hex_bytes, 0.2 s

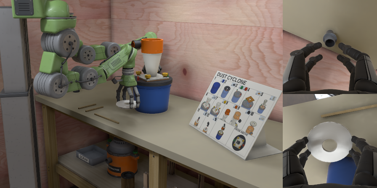R -68 502 1659, -1 100 0, -58 -1 81, 104, tips 19 -60 147, 18 60 147, -18 59 147, -18 -60 147. L 73 470 2154, 7 97 22, -95 0 30, 40, tips 19 28 147, 18 -28 147, -18 -28 146, -18 28 146. Base. Camera 594, 0 27 96, 100 0 0

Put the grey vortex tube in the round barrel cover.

8008008008008008004AD8008008008008008008008007F38008008008188018897F68067E4AEF800800800800800800800800800800800800800800800
